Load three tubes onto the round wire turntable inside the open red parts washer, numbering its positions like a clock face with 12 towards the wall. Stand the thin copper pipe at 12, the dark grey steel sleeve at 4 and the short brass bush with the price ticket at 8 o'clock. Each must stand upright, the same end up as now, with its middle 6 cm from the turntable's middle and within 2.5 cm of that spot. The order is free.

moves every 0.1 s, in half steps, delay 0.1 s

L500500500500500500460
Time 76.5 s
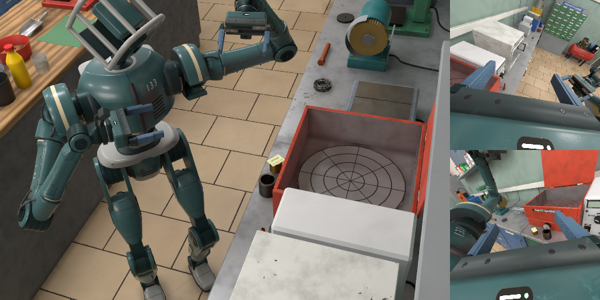C543 R438728529593507536535507407110e341781491 L500690546487530405401495512110e532737628

L501506494500498500460
L502518483502496500460
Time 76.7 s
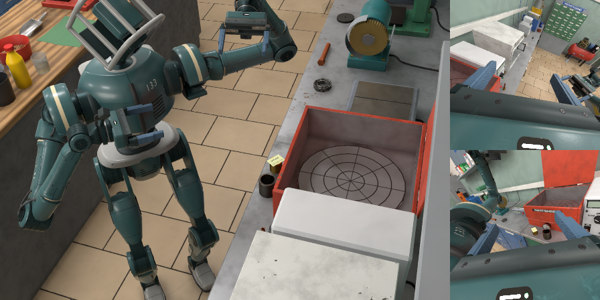C543 R438728529593507536535507407110e341781492 L500690546487530405401495512103e532737628

L503534469502492500460
L507548456504486499460
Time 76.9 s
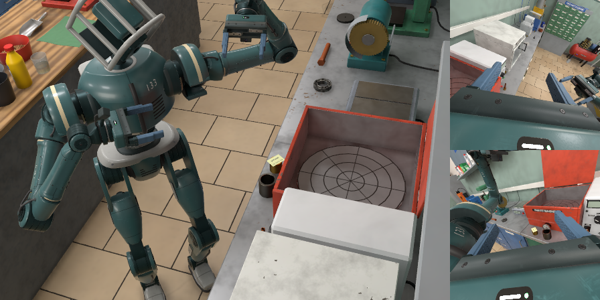C543 R438728529593507536535507407110e341781492 L500692543489530405401495510085e533738628

L508560443504480499460
L510572434506476499467e503496495
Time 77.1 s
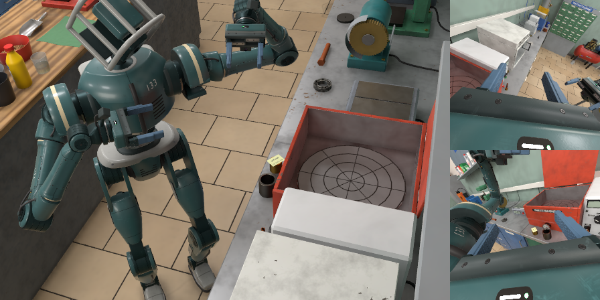C543 R438728529593507536535507407110e341781491 L501698538495532405400495504067e533739626

L509578430508472500500e512504461
L510578432508468500500e518518422
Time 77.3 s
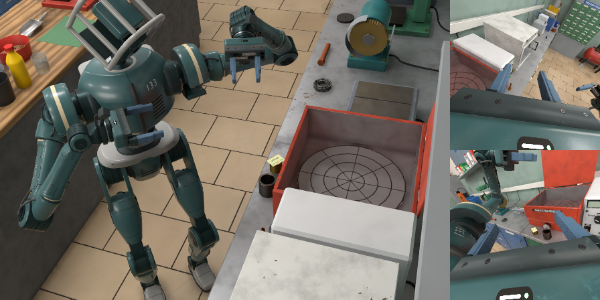C543 R438728529593507536535507407110e341781491 L501706531503534406400496495049e533739626

L508576437510466500500e517522402
L508574443510464500500
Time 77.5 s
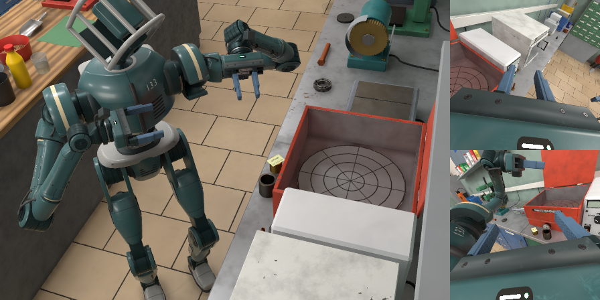C543 R438728529593507536535507407110e341780492 L502714524514537408401496483038e535741618

L505570448510462500500
L504570452508462500500
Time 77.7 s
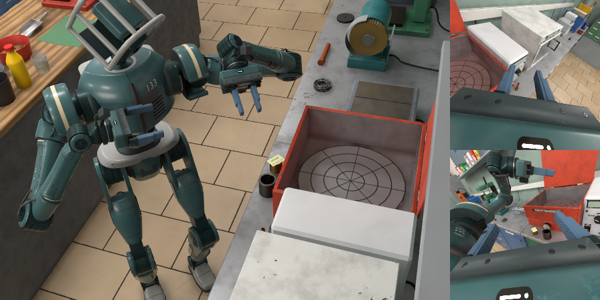C543 R438728529593507536535507407110e341781491 L503721519526540412404496471038e536743608

L504572454509464502500
L503572458509464502500e487506421
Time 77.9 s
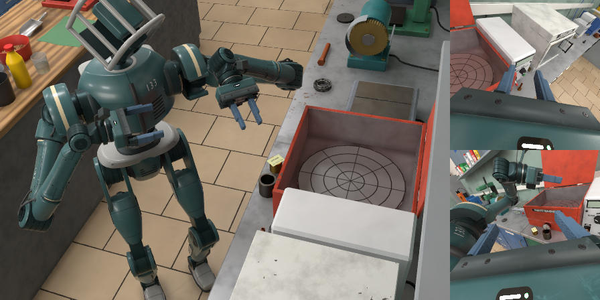C543 R438728529593507536535507407110e341780491 L504729514537543417409497458038e536745597

L502574461509464502500e485488432
L500574461509464502500e486480438
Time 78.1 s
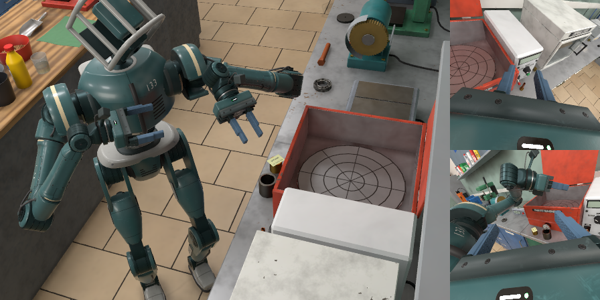C543 R438728529593507536535507407110e341780491 L504737509547546424416498446038e534746588

L498580462509464504500e481482434
L498584462507464505500e480480437
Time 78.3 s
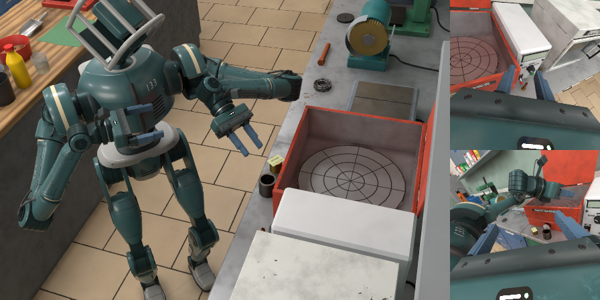C543 R438728529593507536535507407110e341780492 L504745505556548432423498436038e533744581

L495588460507468505500e474478436
L493590459505470505500e472482439
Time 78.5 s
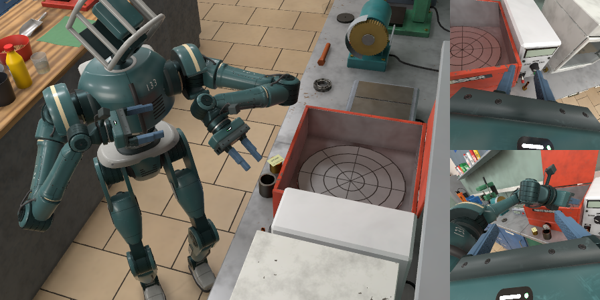C543 R438728529593507536535507407110e341781492 L503754501563551441432499426038e531743575

L490594457505474505500e468482438
L490596455505480503500e467482442
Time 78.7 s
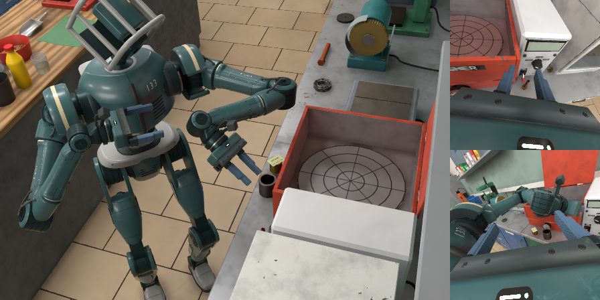C543 R438728529593507536535507407110e342781491 L503763496568553449441499420038e528741568

L491588459502486502500e468486448
L490576463500490502500e468484456
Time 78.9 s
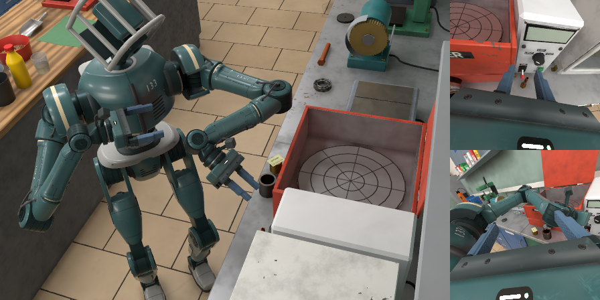C543 R438728529593507536535507407110e341781491 L502774492571554455446500416038e524739562

L492560471501494504500e471488463
L493544479500496502500e480490476
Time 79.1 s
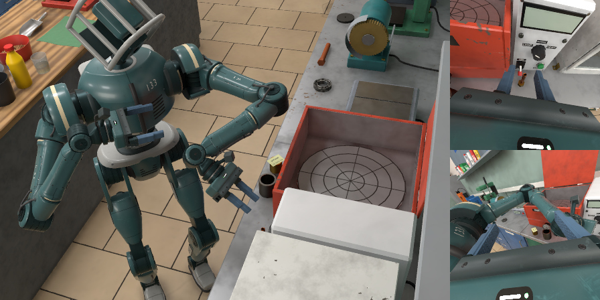C543 R438728529593507536535507407110e341781492 L501781488572555458449500414038e521737557

L497526486e489490486
L499512494
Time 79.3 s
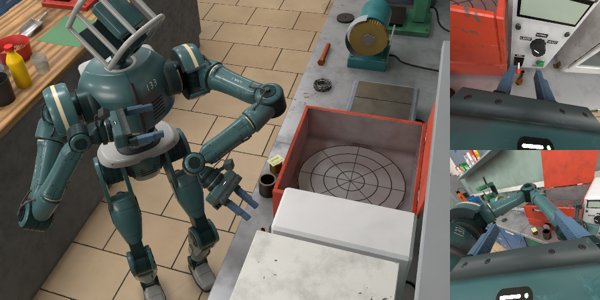C543 R438728529593507536535507407110e341781492 L500786486572555459450500413038e518736554

hold
hold
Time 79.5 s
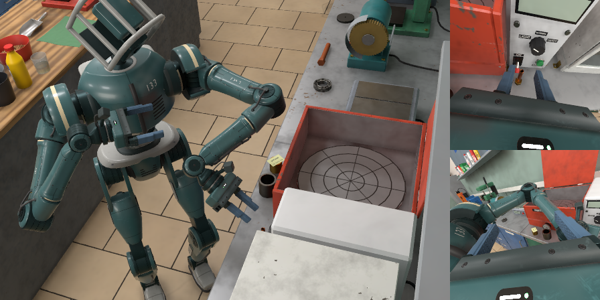C543 R438728529593507536535507407110e341780491 L500786486572555459450500413038e517735553

L500502500
L504510499e500492500
L509522496e495486495
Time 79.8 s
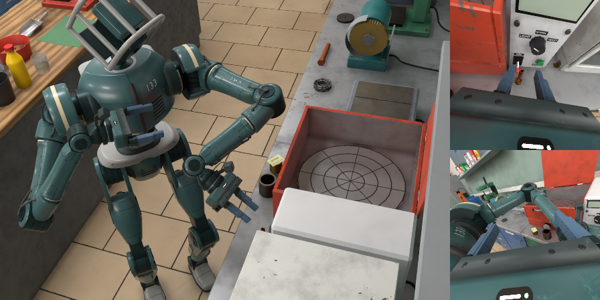C543 R438728529593507536535507407110e341781491 L500786486572555459450500413038e517736553

L515534493e497496497
L519542492
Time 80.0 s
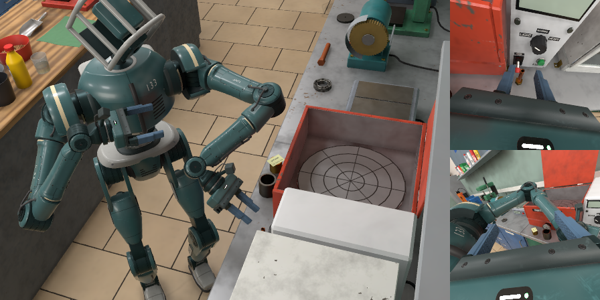C543 R438728529593507536535507407110e341780492 L501788485572555458450500413038e517734552

L519540492500500502500
L519534492
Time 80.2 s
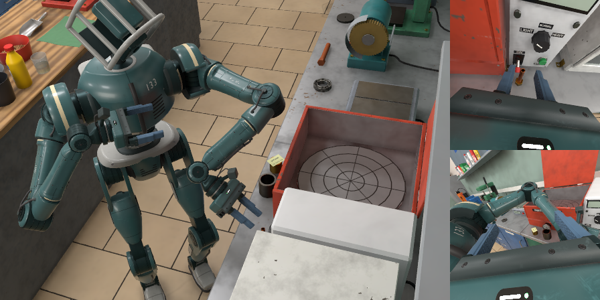C543 R438728529593507536535507407110e341780492 L503793485572556459450500413038e517735552

L515528493
L513524493
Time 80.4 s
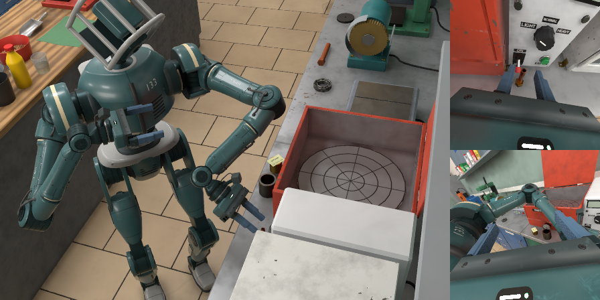C543 R438728529593507536535507407110e341780492 L505796484572556459450500413038e517737552

L509516494
L507512496
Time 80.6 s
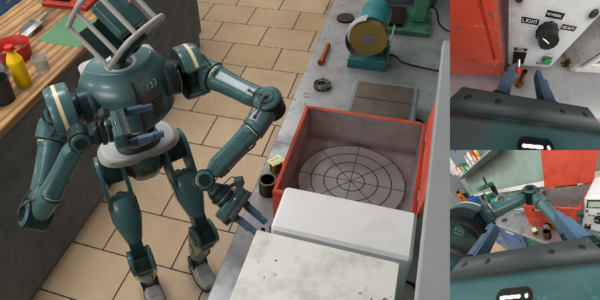C543 R438728529593507536535507407110e341780492 L506799483572556459450500413038e517739553

hold
hold
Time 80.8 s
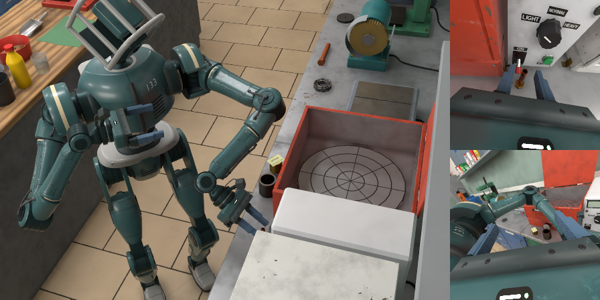C543 R438728529593507536535507407110e341780492 L507800483572556459450500413038e517739553

hold
L500500498500500500462
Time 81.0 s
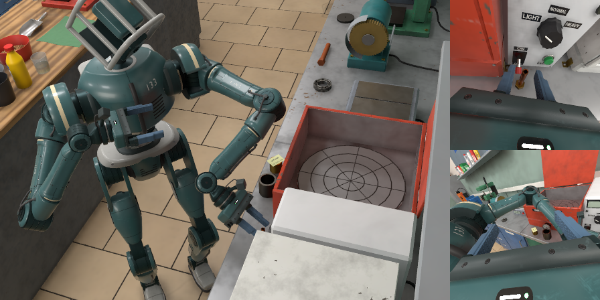C543 R438728529593507536535507407110e341780492 L507801483572556459450500413038e517739553

hold
L500500500
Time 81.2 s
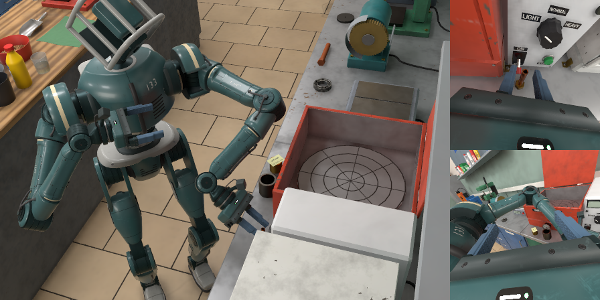C543 R438728529593507536535507407110e341780492 L507801482572556459450500413029e517739553

hold
hold
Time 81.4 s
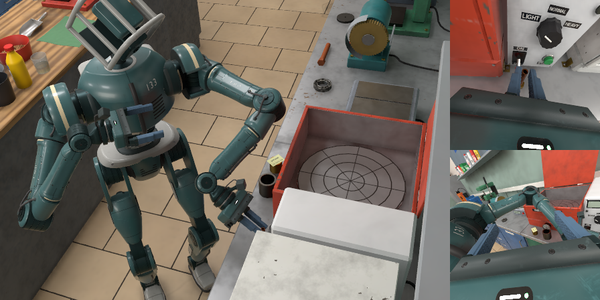C543 R438728529593507536535507407110e341780492 L507801482572556459450500413012e517740553

hold
hold
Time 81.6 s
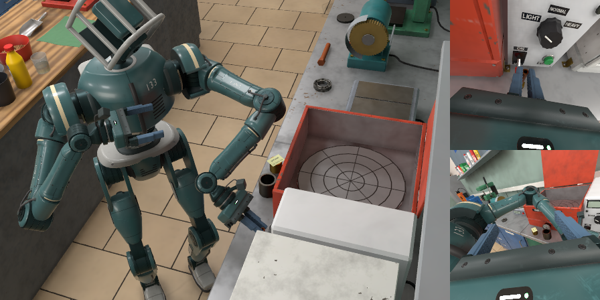C543 R438728529593507536535507407110e341780492 L507801482572556459450500413011e517740553

hold
L497488503
L491474506500502500500
L486456511
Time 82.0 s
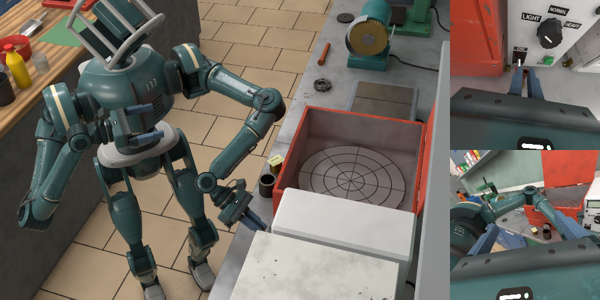C543 R438728529593507536535507407110e341780492 L507800483572556459450500413011e517739553

L485442518
L489422525
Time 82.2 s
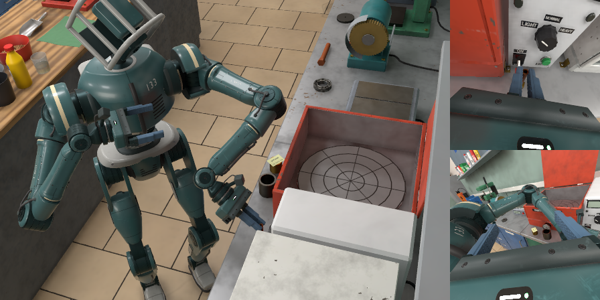C543 R438728529593507536535507407110e341780492 L505796484571556458449500414011e518737553

L491410533e513446524
L494402538502502500500
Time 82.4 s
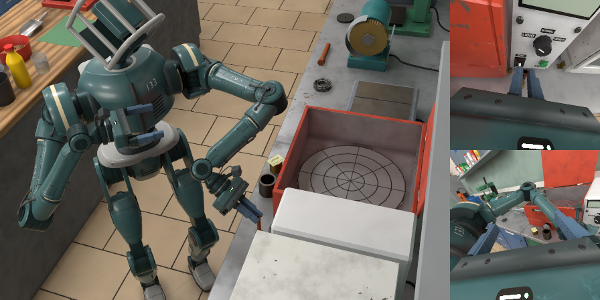C543 R438728529593507536535507407110e341780492 L504788486571556458449500414011e519733555

L497400542
L504398544500502500500e518448545
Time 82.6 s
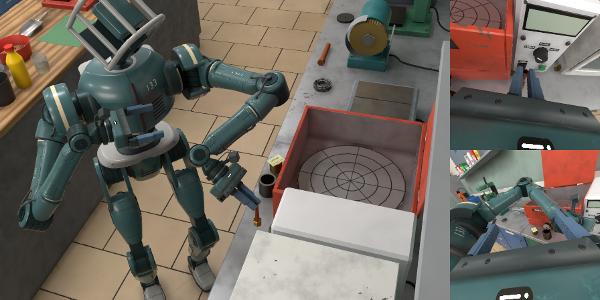C543 R438728529593507536535507407110e341781491 L503778490571556457449500414011e521727558

L510400545e514428554
L521402547500502502500e514432564
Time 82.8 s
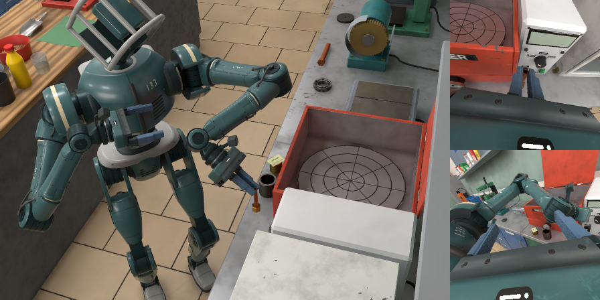C543 R438728529593507536535507407110e341781491 L504767494571556457448500415011e523722563

L531406546e520454573
L547416547500502502500e525476583
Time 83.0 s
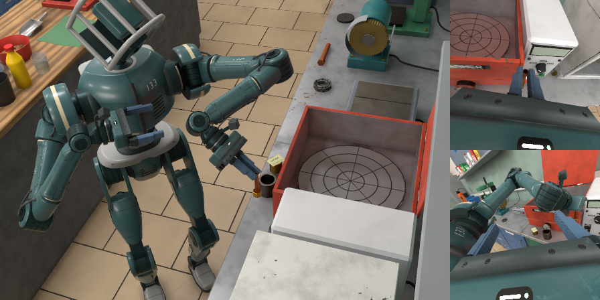C543 R438728529593507536535507407110e341781492 L505756499570557456447500415011e525714570

L561426546500502500500
L579446542500502500500
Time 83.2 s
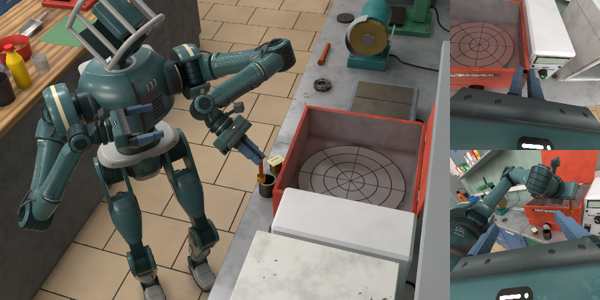C543 R438728529593507536535507407110e341781492 L510747504569557456447500415011e527711579

L594466536
L605488528500502498500
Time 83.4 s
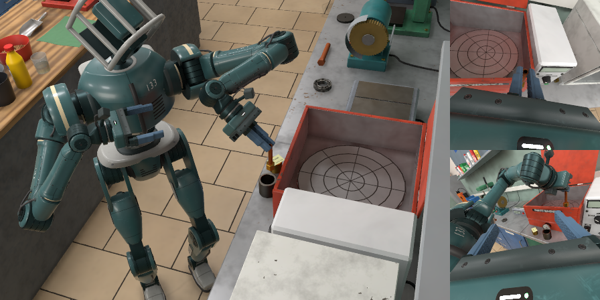C543 R438728529593507536535507407110e341781491 L518741509569557455446500416011e530712588

L607504521
L606520517500502498500
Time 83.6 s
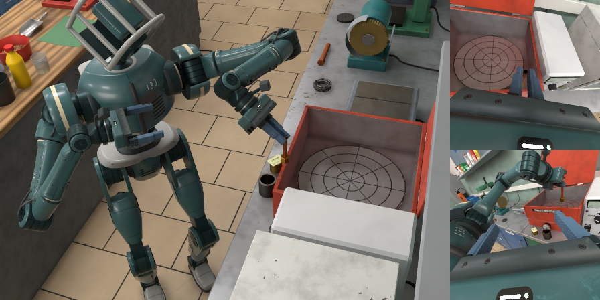C543 R438728529593507536535507407110e341781491 L529739512569557455445500416011e533716598

L605528513
L605534510500502500500
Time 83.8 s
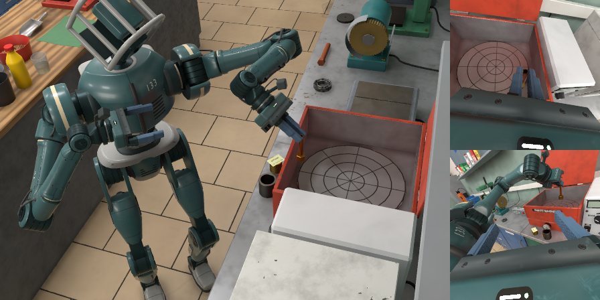C543 R438728529593507536535507407110e341781491 L540741513569557454445500417011e535721605

L604536508
L602540506
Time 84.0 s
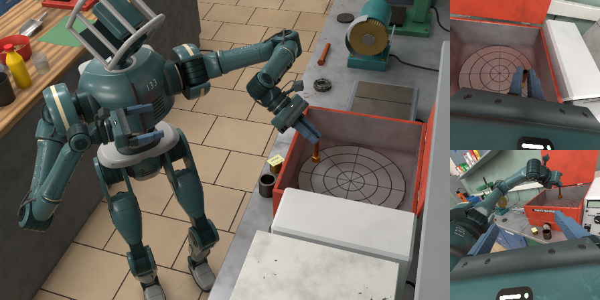C543 R438728529593507536535507407110e341781491 L551745514568557454444500417011e535725610

L600544507498502498500
L597550505
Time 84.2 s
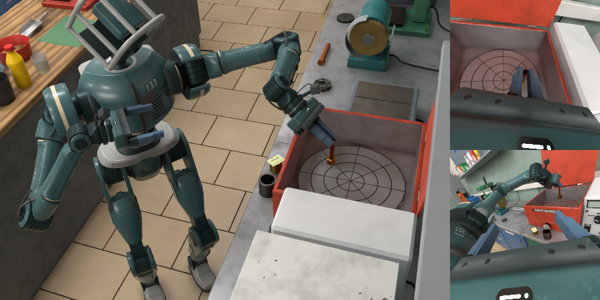C543 R438728529593507536535507407110e341781491 L562749515568557454444500417011e535728614

L593554504
L584556502e500506500
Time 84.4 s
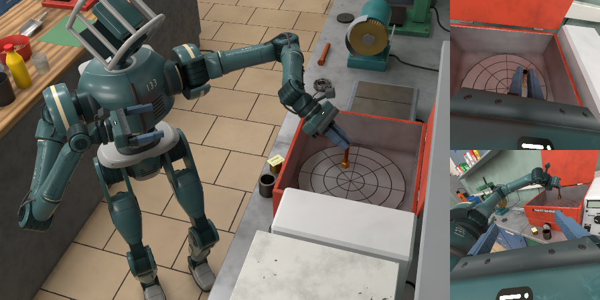C543 R438728529593507536535507407110e341781491 L572754516568556453443500418011e535731616

L572554500
L555550500500502498500
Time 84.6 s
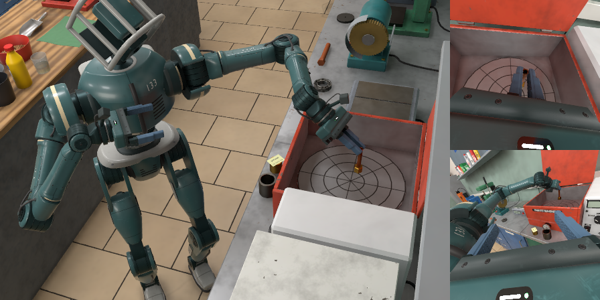C543 R438728529593507536535507407110e341781491 L582760516568556453443500418011e535732616

L539548500
L522538499
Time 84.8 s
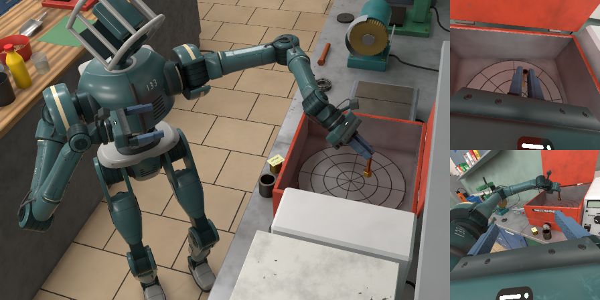C543 R438728529593507536535507407110e341781491 L588766517568556453443500418011e535732616

L508528498
L502516498
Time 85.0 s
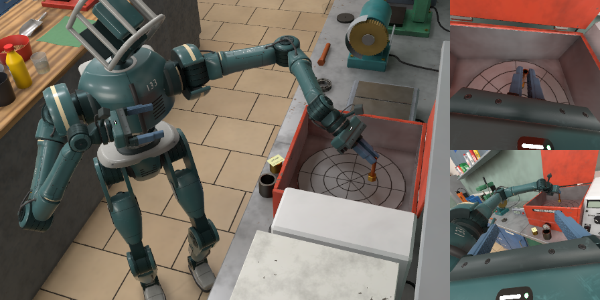C543 R438728529593507536535507407110e341781491 L591770517568556453443501418011e535733615

L500506498
hold
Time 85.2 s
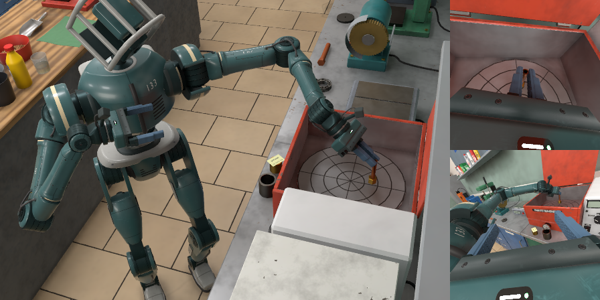C543 R438728529593507536535507407110e341781491 L591772516568556452442500418011e536734615

hold
hold
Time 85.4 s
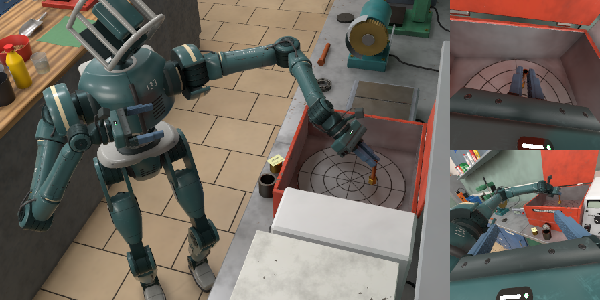C543 R438728529593507536535507407110e341781491 L591772516568556452442500418011e536734615

L500504500
L500508500
L500510500
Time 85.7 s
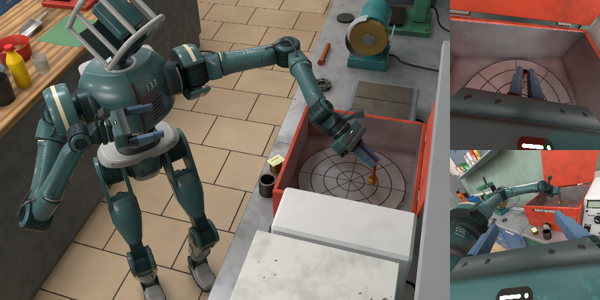C543 R438728529593507536535507407110e341781491 L591772516568556452442500418011e536734615

L500510500
L500508500
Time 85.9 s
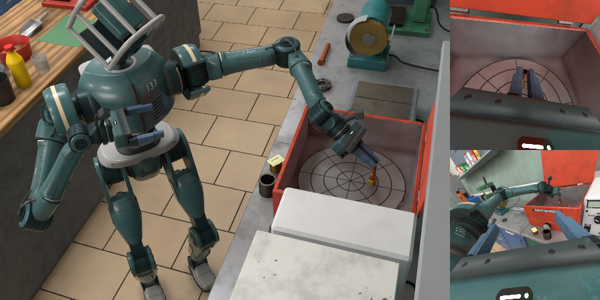C543 R438728529593507536535507407110e341781491 L591774516568556453443500418011e536734615

L500506500
L500506500
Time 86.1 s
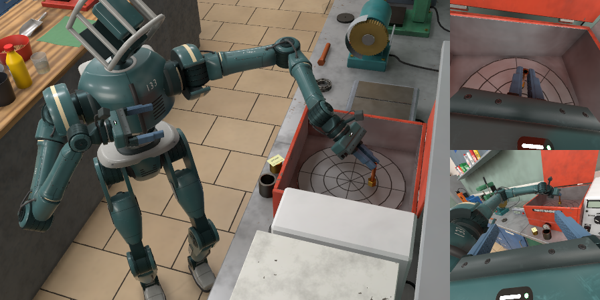C543 R438728529593507536535507407110e341781491 L591775516568556453443500418011e536734615

L500506500
L500506500
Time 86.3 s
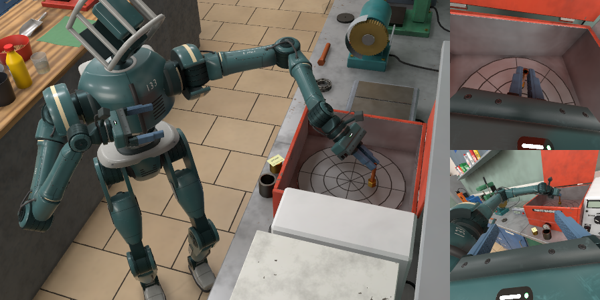C543 R438728529593507536535507407110e341781491 L591775516568556453443500418011e536734614

L500506500
L500508500
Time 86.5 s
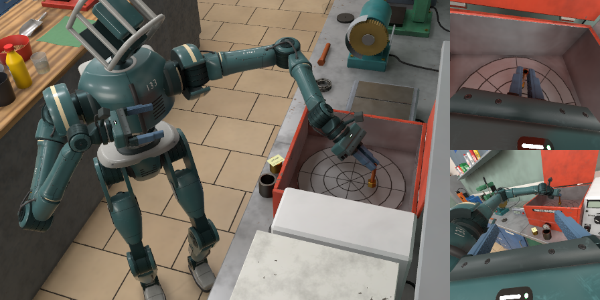C543 R438728529593507536535507407110e341781491 L591776516568556452442500418011e536734614

L500500500
hold
